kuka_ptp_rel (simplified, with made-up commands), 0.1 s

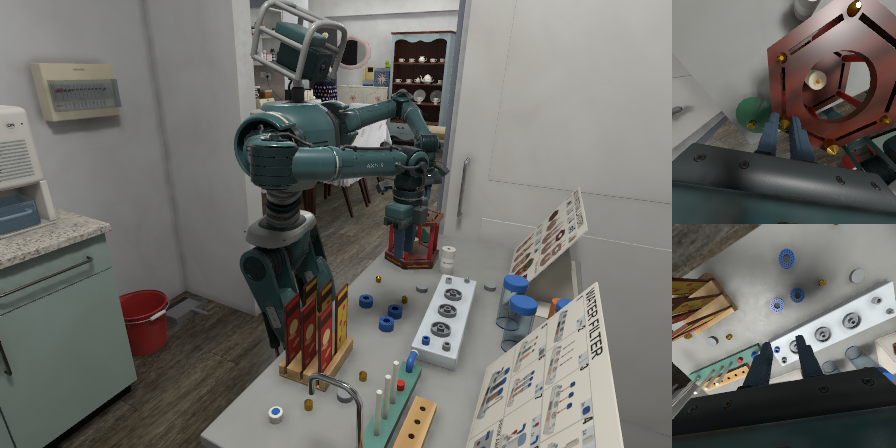R joints 102 58 -103 110 95 -85 70, 429 -261 1042, 0 0 -100, 32 95 0, 33. L joints 112 55 -124 121 -87 70 13, 384 231 999, 1 0 -100, -75 -66 -1, 16. Torso joints 465. Base. Camera 592 -1092 1436, -35 86 -37, 93 38 1

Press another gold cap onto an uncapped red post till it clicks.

R: PTP_REL {A1 0.07, A2 0.20, A3 0.02, A4 0.23, A5 -0.01, A6 -0.01, A7 0.04}
L: PTP_REL {A1 0.68, A2 0.22, A3 0.45, A4 0.39, A5 0.61, A6 0.76, A7 0.06}
L: GRIP(0.0)
